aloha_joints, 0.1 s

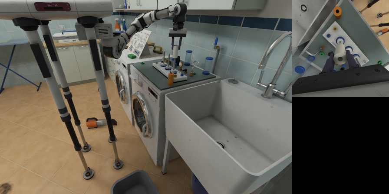R joints -35 115 73 103 -119 -100 46, 645 -176 1079, 0 0 -100, -86 51 0, 35. Torso joints 583. Base. Camera 78 -1023 1307, 31 78 -53, 93 -38 -1
[-0.607, 2.007, 1.266, 1.801, -2.074, -1.742, 0.804, 0.32, 0.583, 0.000, 0.000, 0.000]

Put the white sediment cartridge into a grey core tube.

[-0.607, 2.001, 1.270, 1.809, -2.068, -1.737, 0.801, 0.00, 0.583, 0.000, 0.000, 0.000]
